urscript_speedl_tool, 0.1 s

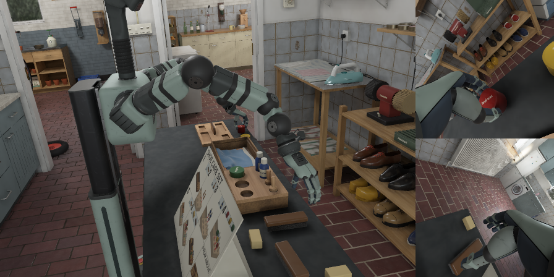R 233 529 817, 0 100 0, 48 0 -88, 76, tips 13 -5 105, 18 84 105, 3 84 105, -11 84 102. L 134 690 1773, 0 100 0, -94 0 -35, 37, tips 13 -14 105, 18 -64 105, 3 -64 105, -11 -58 103. Base. Camera 728, -3 39 92, 100 8 0

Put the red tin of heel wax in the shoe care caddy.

speedl(in_tool([0.000, 0.000, 0.000, 0.00, 0.00, 0.00]), a=5) # right
rq_move(14) # right
set_thumb([0.000, 0.000, 0.000]) # right
set_index([0.000, 0.000, 0.000]) # right
set_middle([0.000, 0.000, 0.000]) # right
set_ring([0.000, 0.000, 0.000]) # right
speedl(in_tool([0.002, -0.001, -0.083, 0.00, 0.00, 0.00]), a=5) # left
rq_move(183) # left
set_thumb([0.000, 0.000, 0.000]) # left
set_index([0.000, 0.000, 0.000]) # left
set_middle([0.000, 0.000, 0.000]) # left
set_ring([0.000, 0.000, 0.000]) # left
set_base([0.000, 0.000, 0.00])
